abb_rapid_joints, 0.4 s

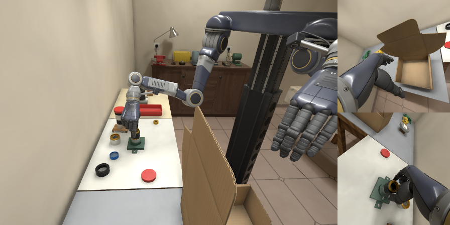R joints -8 34 35 76 17 -95 -73, 544 -215 875, 0 0 -100, 62 79 0, 23, tips 15 20 124, 15 72 125, 6 45 63, -10 42 56, -22 42 51. L joints 68 75 -52 109 66 -98 26, 464 322 1145, 0 0 -100, -100 0 0, 96, tips 15 12 123, 21 -106 124, 4 -106 125, -13 -107 122, -28 -104 102. Torso joints 628. Base. Camera 846 393 1342, -56 -68 -47, -79 61 5
T_ROB_R: MoveAbsJ [-7.9,34.2,35.3,76.0,17.0,-95.0,-73.0], vmax, fine, tool0;
T_ROB_R: g_MoveTo 23.5;
T_ROB_R: Set_thumb [15.0,19.8,123.9];
T_ROB_R: Set_index [14.9,71.5,125.1];
T_ROB_R: Set_middle [6.3,45.1,62.7];
T_ROB_R: Set_ring [-10.4,42.4,56.0];
T_ROB_R: Set_little [-22.1,42.2,50.6];
T_ROB_L: MoveAbsJ [68.3,74.8,-51.9,109.4,66.2,-98.0,25.8], vmax, fine, tool0;
T_ROB_L: g_MoveTo 96.0;
T_ROB_L: Set_thumb [15.1,12.0,123.1];
T_ROB_L: Set_index [21.1,-105.7,124.2];
T_ROB_L: Set_middle [4.0,-106.2,125.3];
T_ROB_L: Set_ring [-12.5,-106.9,121.5];
T_ROB_L: Set_little [-28.1,-104.4,102.2];
Set_torso [627.9];
Set_base [0.0,0.0,0.0];

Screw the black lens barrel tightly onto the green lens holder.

T_ROB_R: MoveAbsJ [-17.3,27.6,40.4,85.4,11.5,-83.6,-51.9], vmax, fine, tool0;
T_ROB_R: g_MoveTo 8.0;
T_ROB_R: Set_thumb [15.4,31.0,122.1];
T_ROB_R: Set_index [16.2,60.4,123.0];
T_ROB_R: Set_middle [6.3,45.1,62.6];
T_ROB_R: Set_ring [-10.6,42.6,55.9];
T_ROB_R: Set_little [-21.7,42.2,50.5];
T_ROB_L: MoveAbsJ [68.4,74.7,-52.0,109.4,66.2,-98.0,25.7], vmax, fine, tool0;
Set_base [0.1,0.1,0.0];
